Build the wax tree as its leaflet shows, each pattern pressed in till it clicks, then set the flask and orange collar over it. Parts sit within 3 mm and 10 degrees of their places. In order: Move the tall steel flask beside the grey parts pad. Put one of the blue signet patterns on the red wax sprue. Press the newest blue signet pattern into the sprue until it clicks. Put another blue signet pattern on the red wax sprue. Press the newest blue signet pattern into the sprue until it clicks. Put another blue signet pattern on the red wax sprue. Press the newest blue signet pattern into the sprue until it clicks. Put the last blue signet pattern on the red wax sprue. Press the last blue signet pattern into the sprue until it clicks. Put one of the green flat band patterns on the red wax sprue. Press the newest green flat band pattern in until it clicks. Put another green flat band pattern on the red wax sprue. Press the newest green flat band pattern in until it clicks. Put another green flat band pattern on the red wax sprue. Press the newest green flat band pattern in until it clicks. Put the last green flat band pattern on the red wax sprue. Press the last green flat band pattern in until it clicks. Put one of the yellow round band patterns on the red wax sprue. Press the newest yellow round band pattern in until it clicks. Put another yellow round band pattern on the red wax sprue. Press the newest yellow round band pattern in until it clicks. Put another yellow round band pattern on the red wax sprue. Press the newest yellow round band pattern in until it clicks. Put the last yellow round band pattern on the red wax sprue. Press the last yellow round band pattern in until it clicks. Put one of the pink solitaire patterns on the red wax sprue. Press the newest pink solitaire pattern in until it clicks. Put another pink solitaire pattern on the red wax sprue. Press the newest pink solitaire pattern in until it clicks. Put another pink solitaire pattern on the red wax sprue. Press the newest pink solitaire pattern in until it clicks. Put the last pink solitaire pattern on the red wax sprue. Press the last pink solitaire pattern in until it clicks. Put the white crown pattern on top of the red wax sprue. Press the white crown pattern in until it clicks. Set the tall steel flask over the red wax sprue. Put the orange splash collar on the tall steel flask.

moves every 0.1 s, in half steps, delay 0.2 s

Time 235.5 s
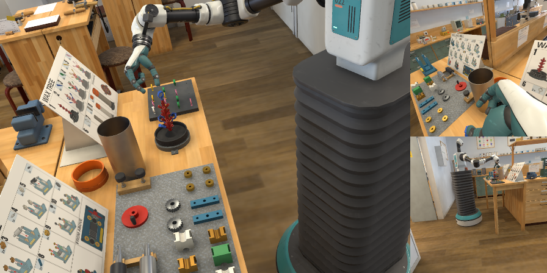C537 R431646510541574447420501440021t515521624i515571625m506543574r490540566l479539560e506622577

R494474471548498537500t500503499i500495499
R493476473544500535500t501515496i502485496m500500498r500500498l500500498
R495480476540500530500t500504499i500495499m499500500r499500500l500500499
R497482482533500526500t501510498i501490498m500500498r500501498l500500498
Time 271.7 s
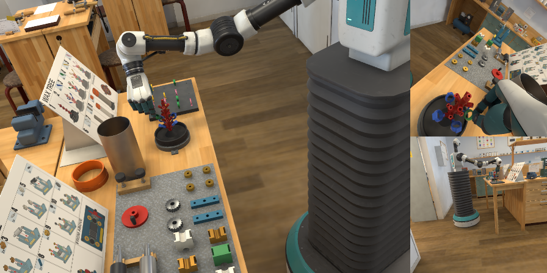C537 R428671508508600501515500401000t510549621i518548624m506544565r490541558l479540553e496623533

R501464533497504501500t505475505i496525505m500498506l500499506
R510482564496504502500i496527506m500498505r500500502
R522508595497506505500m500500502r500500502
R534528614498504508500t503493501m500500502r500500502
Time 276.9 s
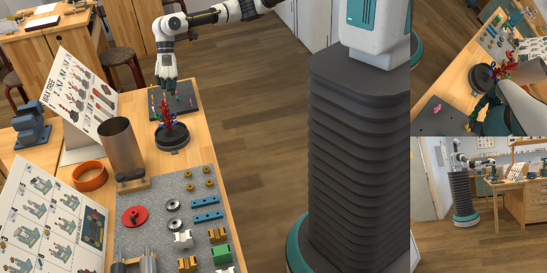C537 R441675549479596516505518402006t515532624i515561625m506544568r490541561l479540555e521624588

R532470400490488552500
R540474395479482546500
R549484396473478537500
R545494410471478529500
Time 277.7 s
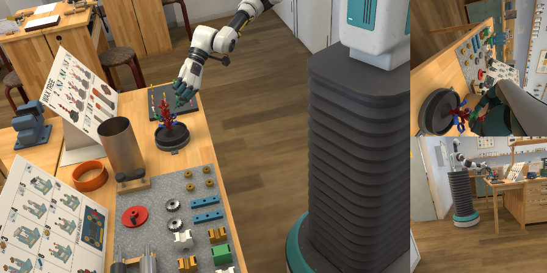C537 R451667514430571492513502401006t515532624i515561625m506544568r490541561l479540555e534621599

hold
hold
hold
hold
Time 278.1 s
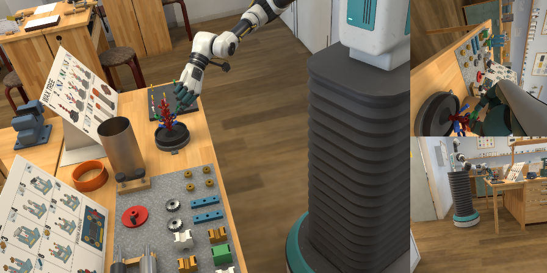C537 R451670512430570490514500401006t515532624i515561625m506544568r490541561l479540555e537631596

hold
R499498497
hold
R499498497
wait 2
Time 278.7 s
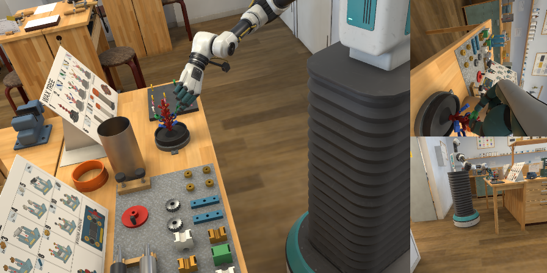C537 R451670513430571490514500401006t515532624i515561625m506544568r490541561l479540555e537631595

R499500495503504502500
R496502491506510501500
R495502490
R493504491
R493506496
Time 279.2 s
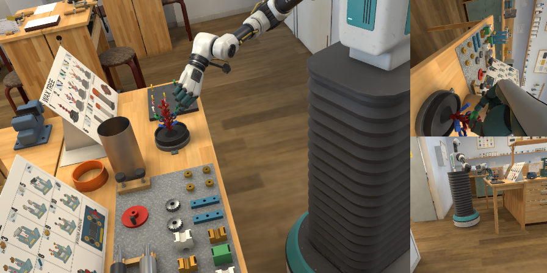C537 R450671512429570494510502401006t515532624i515561625m506544568r490541561l479540555e538636592

R494504499
R494504499
hold
R499500497
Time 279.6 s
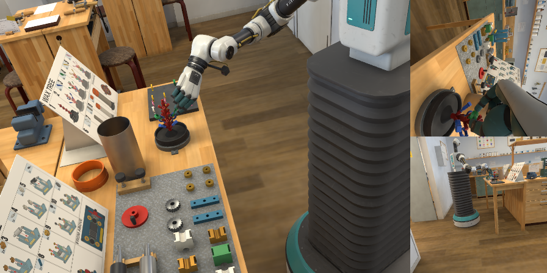C537 R448672512429570495510502401006t515532624i515561625m506544568r490541561l479540555e539641588

hold
hold
R498500496t501508498i501493498m500500499r499501499
R496502495r500501499l500500499
Rt500502499i500498499r500500499
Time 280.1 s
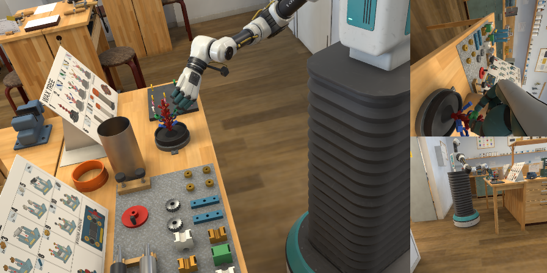C537 R448673511429570495510502401006t515532624i515561625m506544568r490541561l479540555e539642588

Rt500498500i500502500m500500501r500499501l500500501
Rt500496500i500505500l500500501
Rt500496500i500505500r500500501
hold
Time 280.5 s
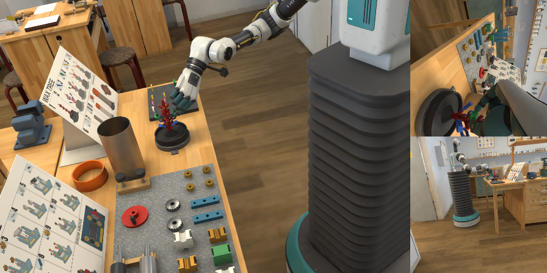C537 R447673511429570495510502401007t515530624i516561625m507544568r490541561l478540555e539643587

Ri499503500m500500502r500500501l501500501
Rt500499500r500500502l501499502
R503496499m500499503r500499503l501499503
R508490502500498500500m500500502r500500502
R514482504497494501500t500505500i500497500m500500504r500500503l500500502
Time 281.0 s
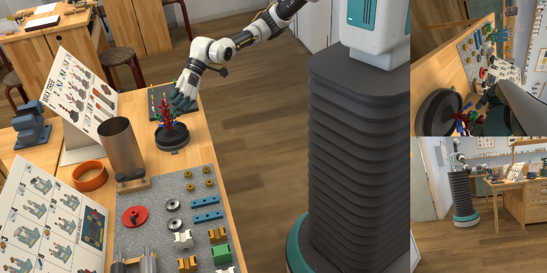C537 R447673511429570495510502401013t515527624i515567625m507543570r490541562l479540556e539643587

R515480502496492500500
R514486499497494498500
Rt500504500i500497500
R502496497i500497500
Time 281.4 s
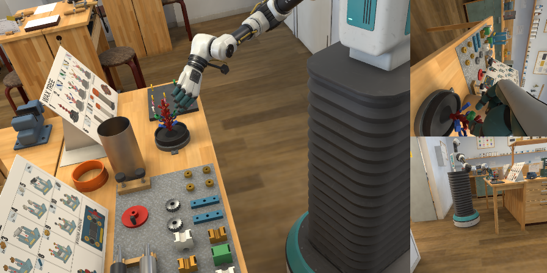C537 R450671512430570491514500401008t515531624i515565625m507543574r490540566l479539559e537633594

R499498497t500503500i500497500
R498500496t500504500i500497500
Ri500497500
R499500497t500504500i501497500
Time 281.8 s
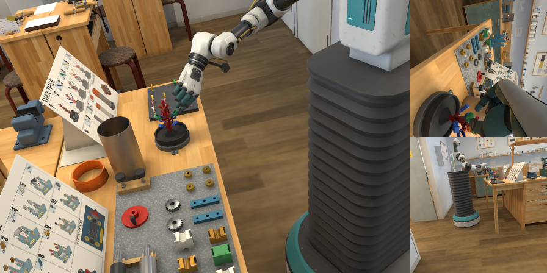C537 R450670512430571490514500401004t515534624i515562625m507543575r490540566l479539559e537633594

R497500498t500504500i501496500
R495504497t500504500
R490506497t500504500i500497500
R490508497t500504500i500496500
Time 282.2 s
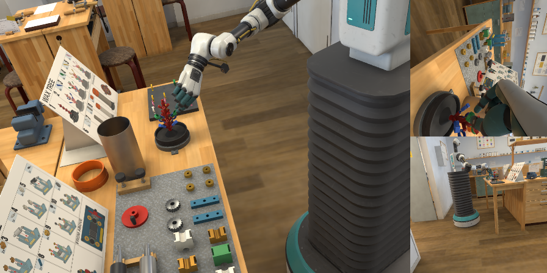C537 R449671512430571490514500401000t515539624i516558625m507543575r490540566l479539559e537635592

R490510497t500503500
R489512496i500495500
R488512497i501497499
Rt501507498i501493498m500500498r500500499l500500499
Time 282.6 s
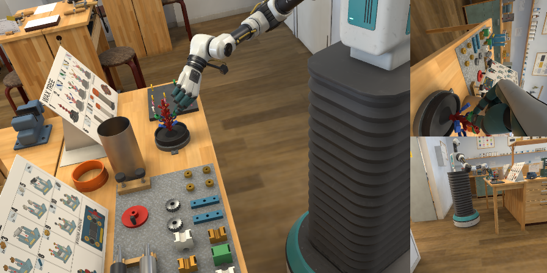C537 R449671512430570490514500401000t514541625i516556626m507543575r490540566l479539559e537637591

Rt502513496i502489496m500500497r500500497l500500497
Ri502488496m500500497
Rt502509497i502492497m500500497r500500497
R494506499m500500497r500500497l500501498
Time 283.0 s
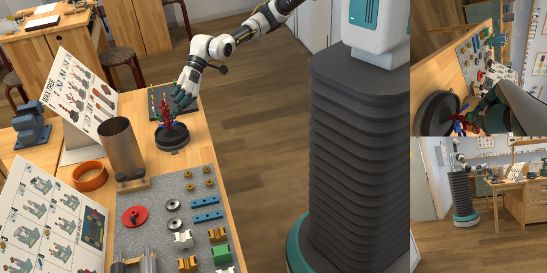C537 R449672512430570490514500401000t514542625i516554626m507543573r490540565l479539558e537638590

R504496500i501493497r500501498
R512486500t501506498i500494498l501500500
R519478500t500497499i499502499m500500502r500500502l500500502
R516474508503500499500t500487500i498511500m499500504r500499504l501498503
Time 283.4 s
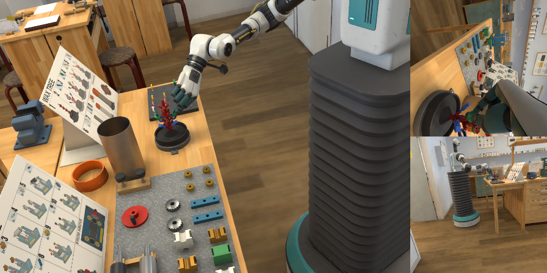C537 R449671512430571490514500401000t515543624i517553625m507543569r490541561l478540555e537634593

R506472525507502497500t501484500i499513500m499500505r500499504l500499503
R491482539510504492500i499511501m500500502l500500502
R480498544513506487500m500500501l500500501e445354514
R480506533511504490500l500500501e465414500
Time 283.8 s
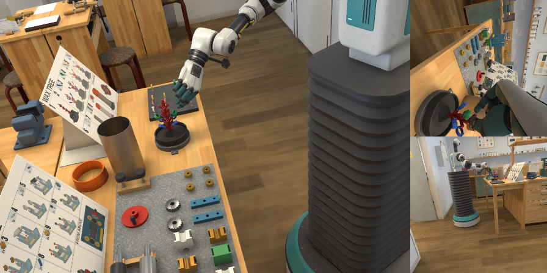C537 R451667515431572492513502401004t515533624i516561625m506543573r491540565l479539558e533620600

hold
R498498499
hold
hold
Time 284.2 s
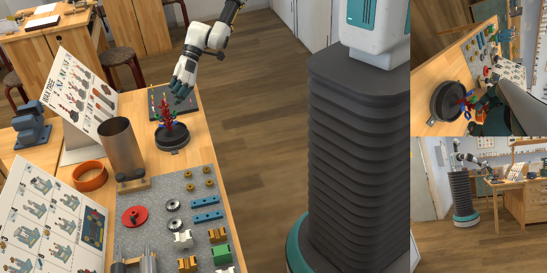C537 R448668522435576498511508401013t515527624i515566626m506543574r490540566l479539559e526601601

hold
R493502508503504499500
R486504520507508500500
R477508538514514499500
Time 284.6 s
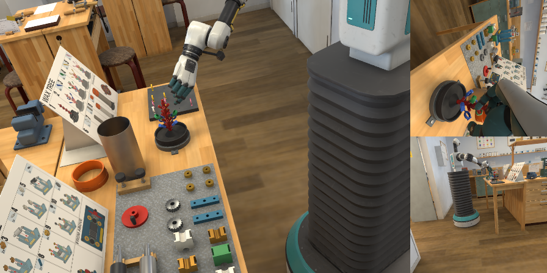C537 R448667522435576498511508401013t515527624i515566626m506543574r490540566l479539560e526601601

R470510554518518497500e503516499
R466514575521524492500e492486498
R463518592524526487500e497496498
R470520601521522477500e496504495
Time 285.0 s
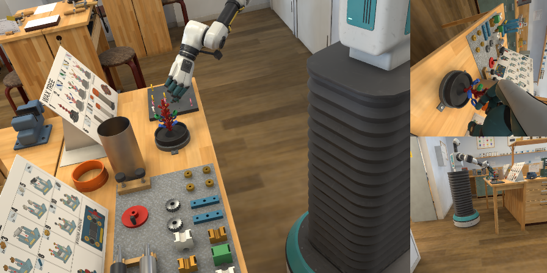C537 R443669530436576510503516401013t515527624i515566626m506543574r490540566l479539560e528605601

R480526603512518468500
R492522595502508462500
R505524578489498456500
R511520556477488461500
